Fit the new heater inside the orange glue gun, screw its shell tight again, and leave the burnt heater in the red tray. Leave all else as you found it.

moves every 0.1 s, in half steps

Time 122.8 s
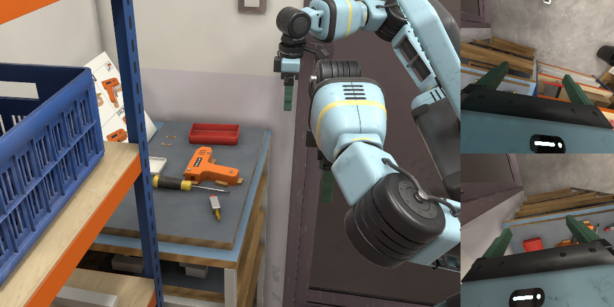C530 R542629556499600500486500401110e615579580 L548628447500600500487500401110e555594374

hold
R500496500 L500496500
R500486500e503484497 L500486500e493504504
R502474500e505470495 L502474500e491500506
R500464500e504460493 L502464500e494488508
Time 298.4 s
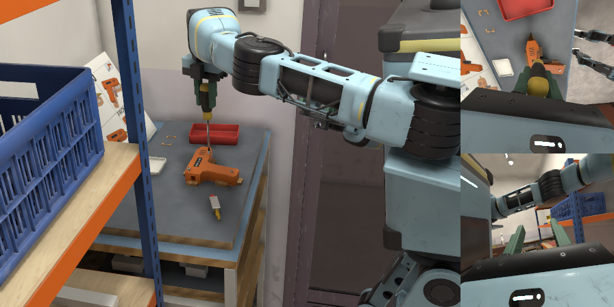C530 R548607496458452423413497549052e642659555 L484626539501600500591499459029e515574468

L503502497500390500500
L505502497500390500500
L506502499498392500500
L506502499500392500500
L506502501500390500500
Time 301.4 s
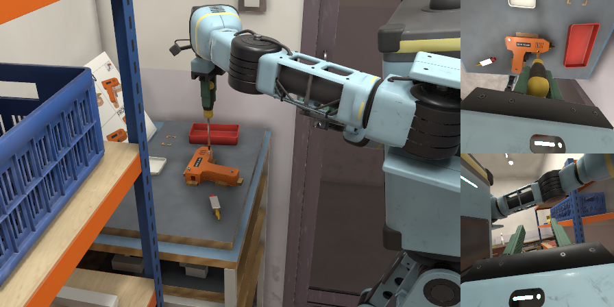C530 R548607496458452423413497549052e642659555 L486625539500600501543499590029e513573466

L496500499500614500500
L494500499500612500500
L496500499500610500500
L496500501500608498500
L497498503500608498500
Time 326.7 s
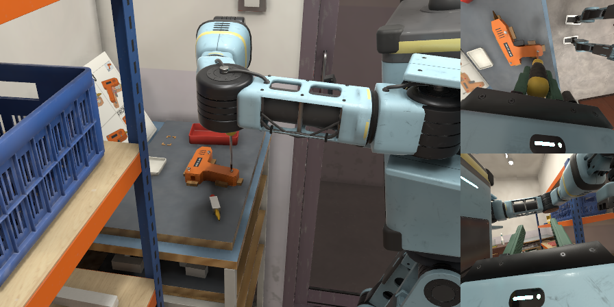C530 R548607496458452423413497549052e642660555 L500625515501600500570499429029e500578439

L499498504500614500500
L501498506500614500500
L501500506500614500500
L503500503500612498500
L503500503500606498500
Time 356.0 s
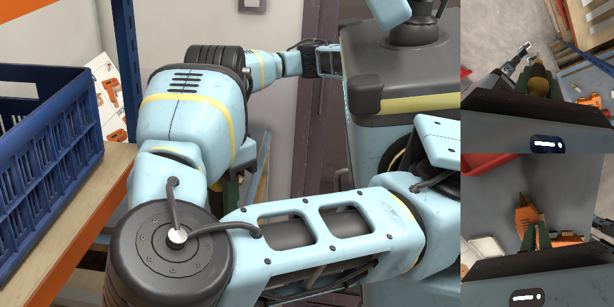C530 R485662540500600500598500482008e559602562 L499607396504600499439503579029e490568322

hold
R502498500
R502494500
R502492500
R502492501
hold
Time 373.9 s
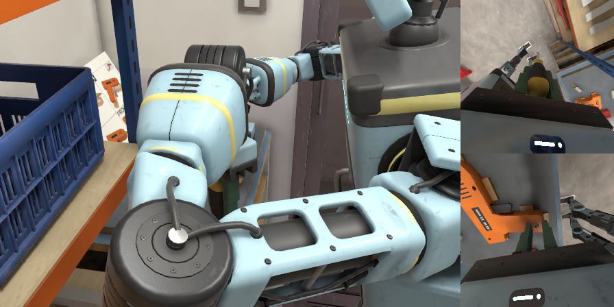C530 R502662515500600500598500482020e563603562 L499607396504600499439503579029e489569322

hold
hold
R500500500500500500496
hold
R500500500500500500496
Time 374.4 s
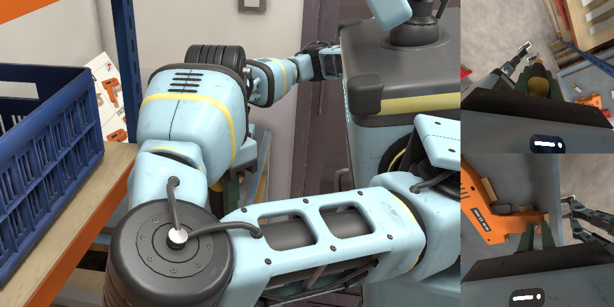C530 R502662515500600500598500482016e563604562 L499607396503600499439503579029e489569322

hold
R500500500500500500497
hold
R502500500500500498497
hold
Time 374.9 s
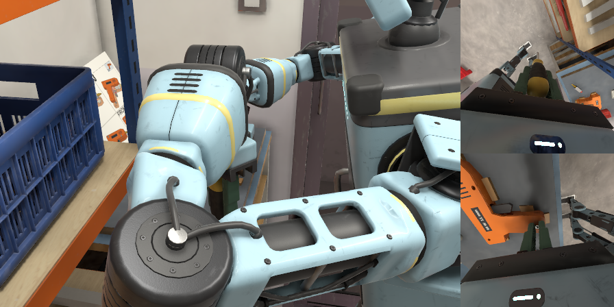C530 R501662515500600500598500482008e563604562 L499607396504600499439503579029e489569322

hold
R502496500
R502494500
R502492500
R502494500
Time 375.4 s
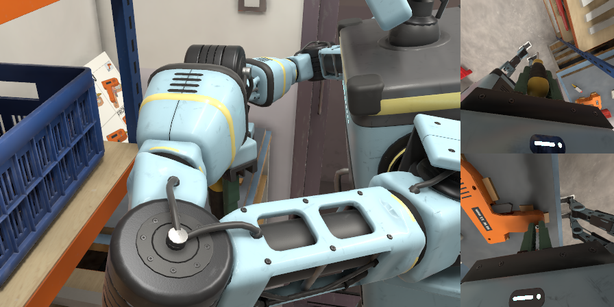C530 R501661515500600500598500482008e563603562 L499607396504600499439503579029e489569322

R502496500
hold
hold
hold
hold
R502490500
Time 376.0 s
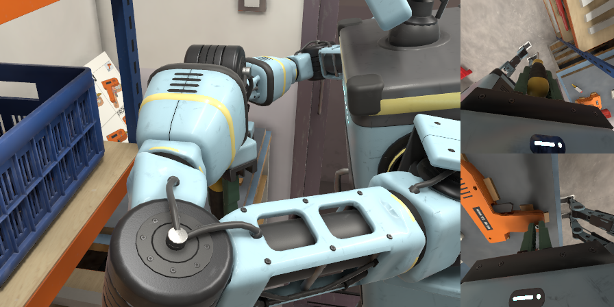C530 R501660515500600500598500482008e563603562 L499607396504600499439503579029e489569322

R502480500
R501476498
R501476498
R486478503
R464484513
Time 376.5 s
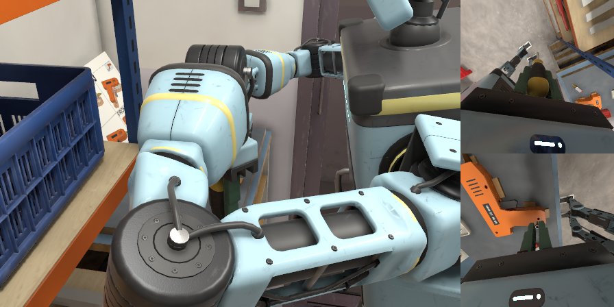C530 R499654516500600500598500482008e562602562 L499607396503600499439503579029e490568322

R435494520e460504487
R414500527
R399500531
R393500533
R391500535
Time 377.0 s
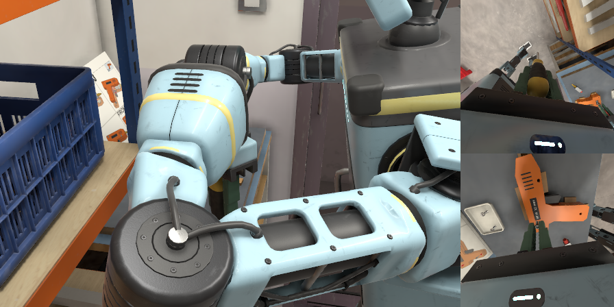C530 R474654524501600499598499482008e546605556 L499607396503600499439503579029e489569322

R391502535
R393502533
R402506530
R426522525
R452538516
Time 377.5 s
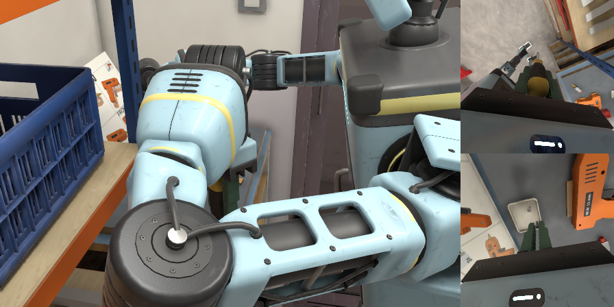C530 R449657531502600499598498482008e526604542 L499607396503600499439503579029e489568322

R478542510
R493536504
R498522500
R500508500500500502500
hold
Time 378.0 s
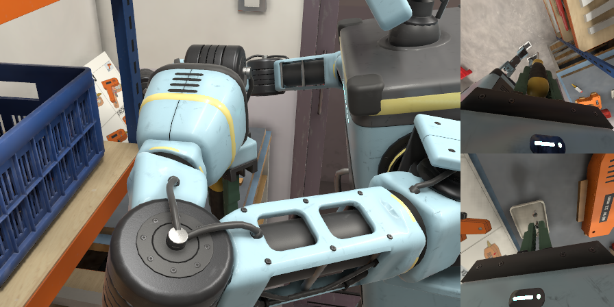C530 R447663532501600500598499482008e524606538 L499607396503600499439503579029e489569322

hold
hold
R500502500
R500506500
R500506500
R500506500
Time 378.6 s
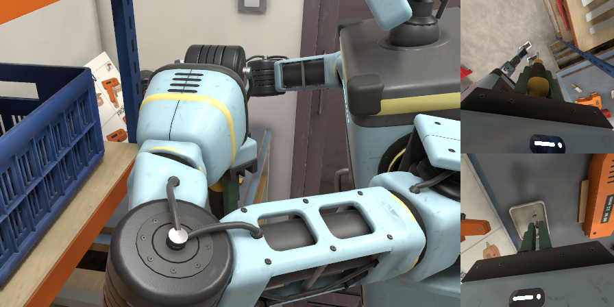C530 R447664532500600500598500482008e524607538 L499607396504600499439503579029e489569322

R500504500
R500504500
R500504500
R500500500
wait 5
R500500500500500500512
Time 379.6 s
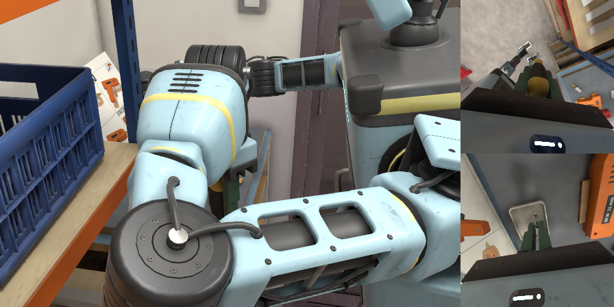C530 R447665532500600500598500482008e524607538 L499607396504600499439503579029e489569322

hold
hold
hold
hold
R500492500
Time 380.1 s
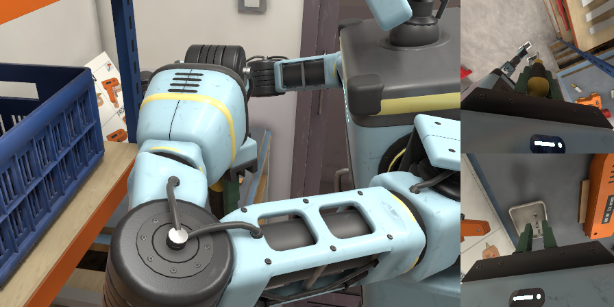C530 R447665532500600500598500482020e524607538 L499607396503600499439503579029e489569322

R500482500500500500540
R500464500500500500540
R500452500500500500540
R513438501500500500529
R530432503
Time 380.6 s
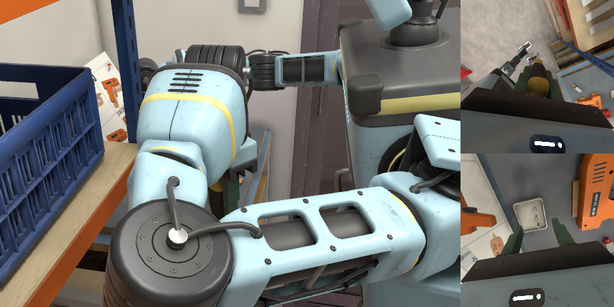C530 R448654532500600500598500482065e525603541 L499607396504600499439503579029e489569322

R564452509
R600482512
R613498513
R606500511
R580500507
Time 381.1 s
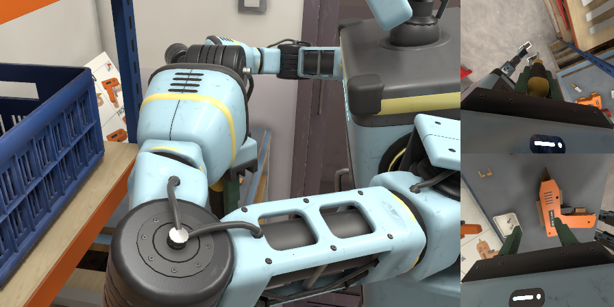C530 R473647535500600500598500482066e546601557 L499607396504600499439503579029e490569322

R553502505
R527502502
R511502501
hold
R500500500
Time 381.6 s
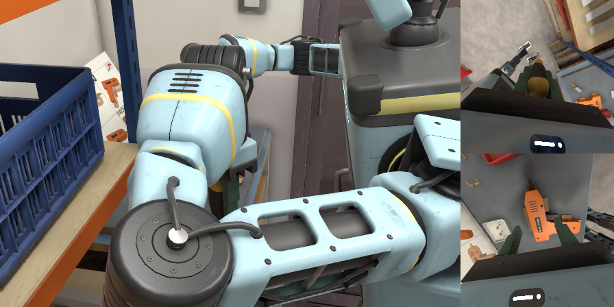C530 R480647536500600500598500482066e553600560 L499607396503600499439503579029e489569322

hold
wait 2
R500520500
R500540498
R500548498
R500544498
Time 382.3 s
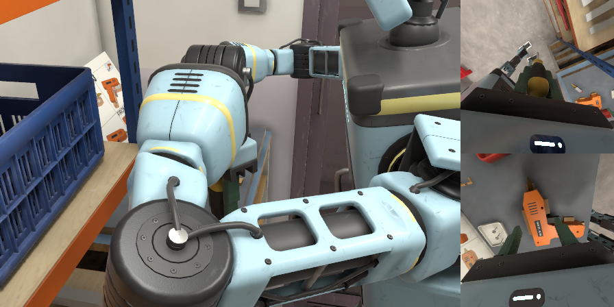C530 R480654536500600500598500482066e553602559 L499607396504600499439503579029e489569322

R500542500
R500540500
R500534500
R500528500
R500516500
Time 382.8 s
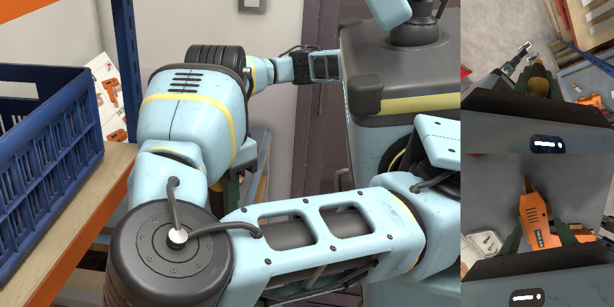C530 R480664535500600500598500482066e553606558 L499607396503600499439503579029e489569322

hold
hold
hold
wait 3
R500500500500500502496
hold
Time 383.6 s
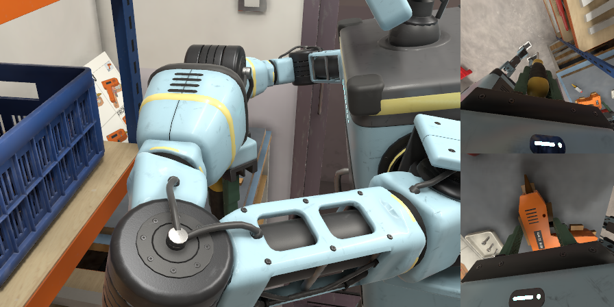C530 R480665535499600500598501482062e554606558 L499607396504600499439503579029e489569322

R500500500500500500496
hold
R500500500500500500496
hold
R500500500500500500496
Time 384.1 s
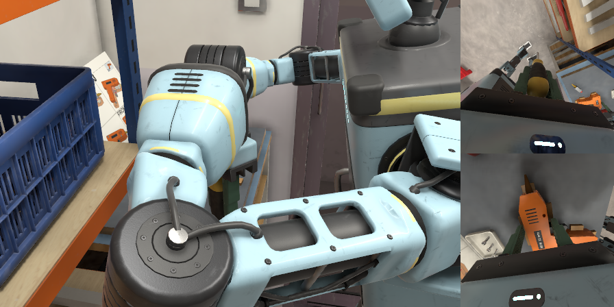C530 R480665535500600500598500482050e554606558 L499607396504600499439503579029e489569322

hold
R500500500500500500496
hold
R500500500500500500496
hold
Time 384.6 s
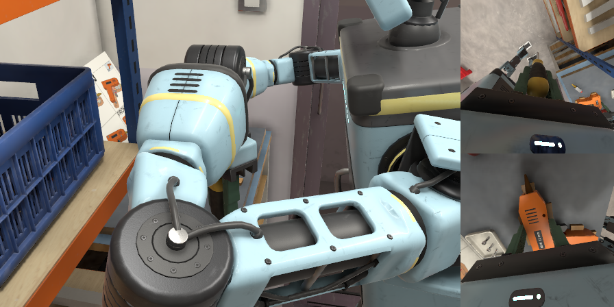C530 R480665535500600500598500482046e554606558 L499607396503600499439503579029e489569322

R500500502500500500496
hold
hold
hold
R500500500500500500505
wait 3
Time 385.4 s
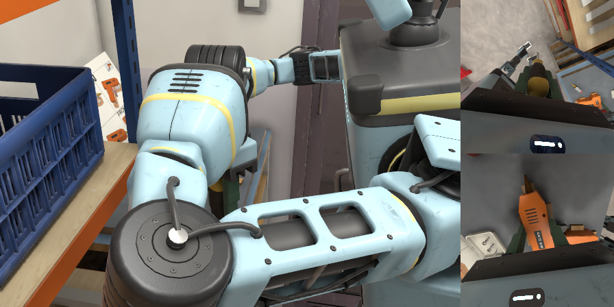C530 R480665535499600500598501482046e554606558 L499607396503600499439503579029e489569322

hold
R500476500
R497454497500500498500
R482448476500506498500
R463458449500512500500
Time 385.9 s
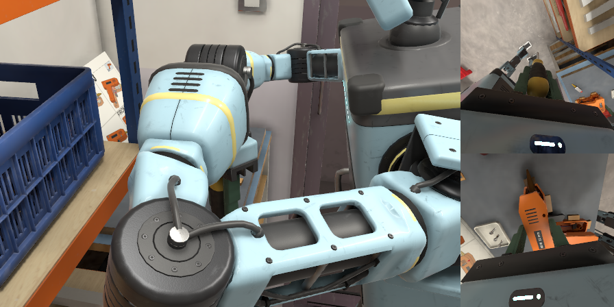C530 R477656532500600500598500478046e552604558 L499607396503600499439503579029e489568322

R442476426500516500500
R431492412500520500500
R427500405502522500500
R430504408500522500500
R444520423500518500500
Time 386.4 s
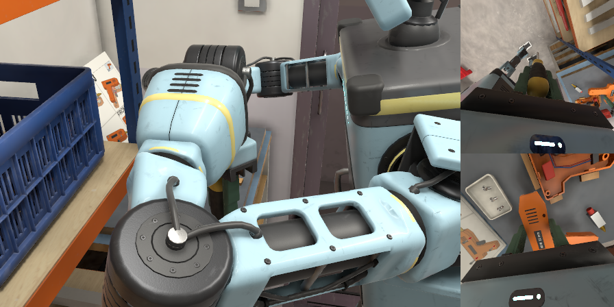C530 R460654510501600500592499462046e530609543 L499607396503600499439503579029e489569322

R460540446500512500500
R479552474500506502500
R494552493
R500542500
R502528500
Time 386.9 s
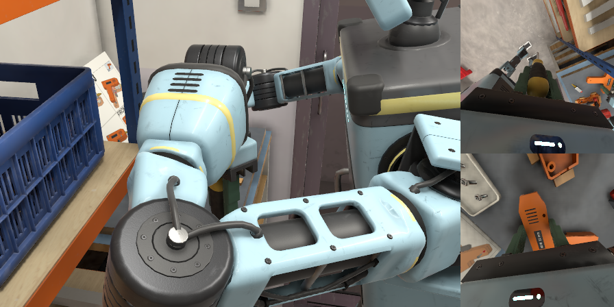C530 R455667503500600500590500456046e525614535 L499607396503600499439503579029e489569322

R500514500
hold
hold
hold
R502500500500500500522
hold
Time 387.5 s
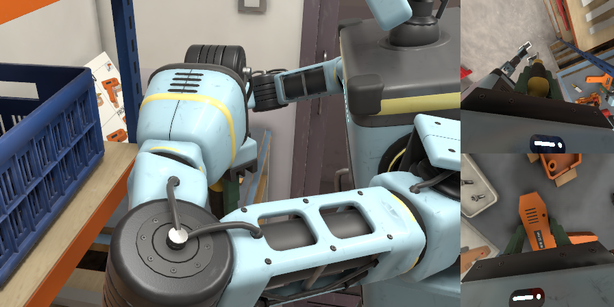C530 R455669503500600500590500457058e525615535 L499607396503600499439503579029e489569322

hold
hold
hold
hold
R500480500
R500456500
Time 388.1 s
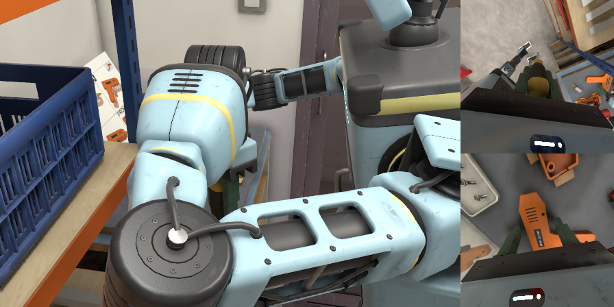C530 R455666503500600500590500457068e525614535 L499607396504600499439503579029e489569322

R499434502
R505426511500498500496e497464519
R523438535500492498500
R542462562500488498496
R553480582498486500496
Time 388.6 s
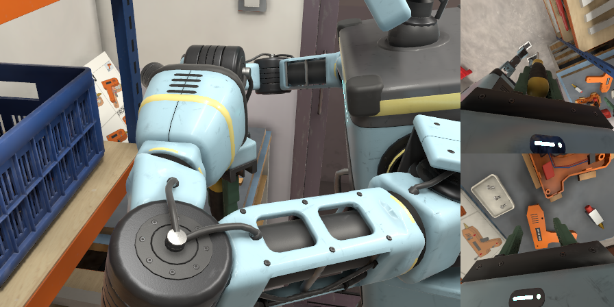C530 R460651510500600500592500461063e529607543 L499607396504600499439503579029e489569322

R559494590498482500500
R562500592500482500496
R561500590500482498500
R555500581500484498496
R545500567500488500500
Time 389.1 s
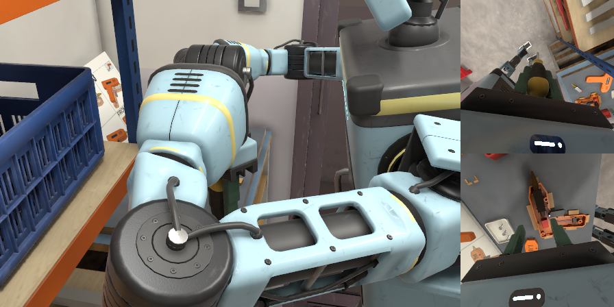C530 R477650536500600500598500478052e549602558 L499607396503600499439503579029e489569322

R533500550500490500496
R520500532500494500500
R510502516500498500496
hold
R500500500500500500496
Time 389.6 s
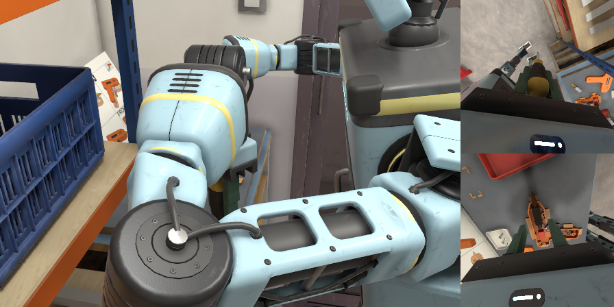C530 R481650542500600500598500482040e556600561 L499607396504600499439503579029e489569322

hold
R500498500500500500496
hold
R498500500500500500496
hold
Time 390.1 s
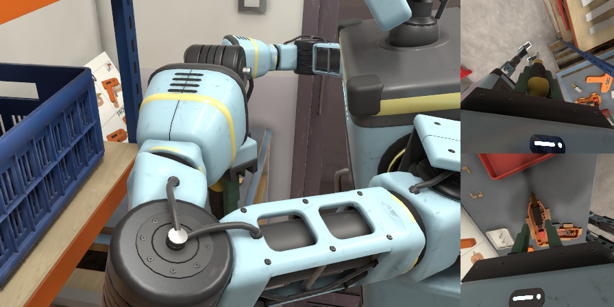C530 R481650542500600499598500482032e556600561 L499607396503600499439503579029e489569322

R500504500
R500516500
R500532502502500500500
R500540502
R500540502
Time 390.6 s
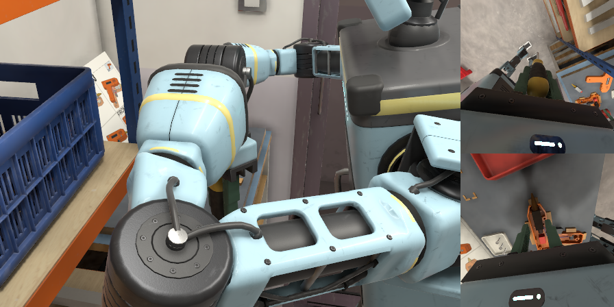C530 R481657543500600500598500482032e556602561 L499607396504600499439503579029e489569322

R498536500
R500534500
R500530500
R500524500
R502514500
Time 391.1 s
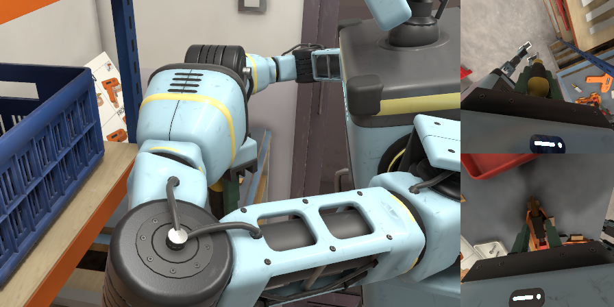C530 R481665543500600500598500482032e556605560 L499607396503600499439503579029e489569322

hold
hold
R498500500500500500492
hold
R500500500500500500492
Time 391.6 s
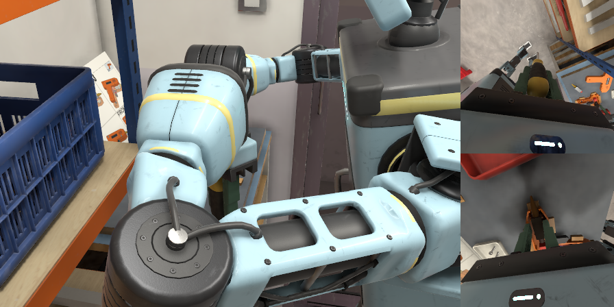C530 R481666543500600500598500482020e556605560 L499607396503600499439503579029e489569322

hold
R500500500500500500492
hold
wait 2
R500478500
R500454502500498500500
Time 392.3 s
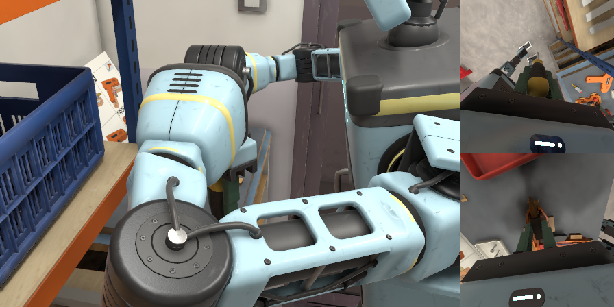C530 R481662543500600500598500482019e556604560 L499607396504600499439503579029e489569322

R503440512500490500500
R505440521498478500500
R509460535498460500500
R512482547500446500500
R513496552500442500500
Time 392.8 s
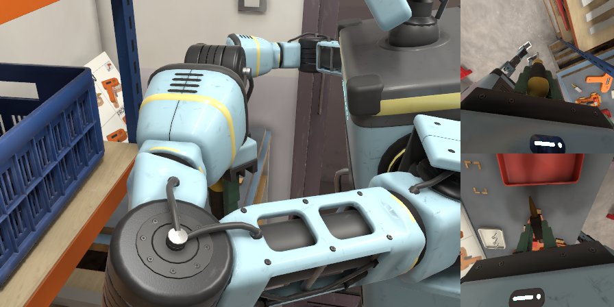C530 R483652550500600500599500511019e559599562 L499607396504600499439503579029e489569322

R511500553500440500500
R511500551500440500500
R511500551500440500500
R513500552500440500500
R513500552500440500500
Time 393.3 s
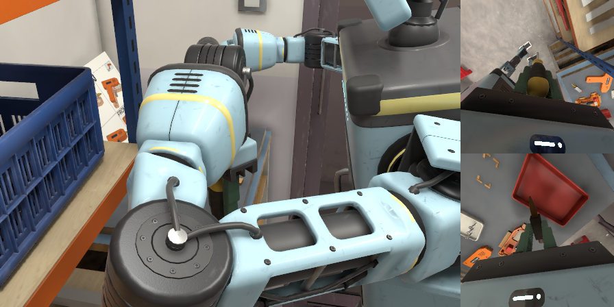C530 R486652565500600500578500563019e563596564 L499607396504600499439503579029e489569322

R511500551500440500500
R510500549500442500500
R510500539500454500500
R507500527500466502500
R503500514500482502500
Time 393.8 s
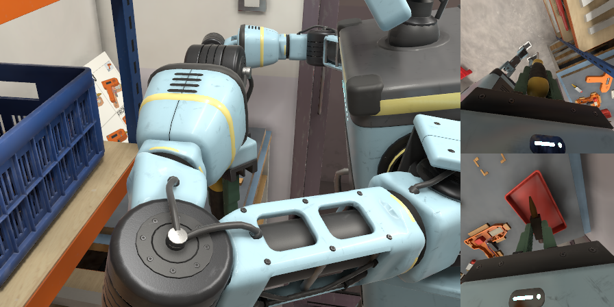C530 R489652577500600500540500592019e565595565 L499607396503600499439503579029e489569322

R501500504500494500500
hold
hold
hold
R500522500
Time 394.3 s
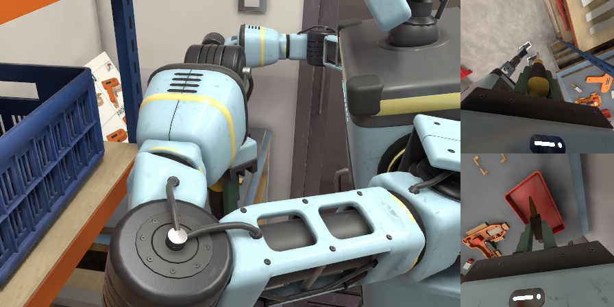C530 R489652577500600500539500592019e565595565 L499607396503600499439503579029e489569322

R500542500498498500500
R500548498
R500540500500498500500
R502538500
R500532500500500500515
